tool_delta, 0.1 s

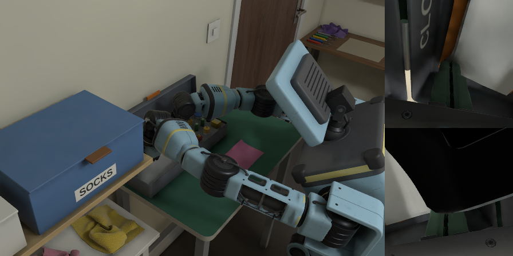R -42 935 1166, -25 97 6, -78 -24 58, 2. L -152 928 1025, -37 92 -11, 77 24 -60, 1. Base. Camera 966, 3 59 81, 100 -6 0

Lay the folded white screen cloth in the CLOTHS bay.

R499500500500500500501 L497498495500500500501 B500500500
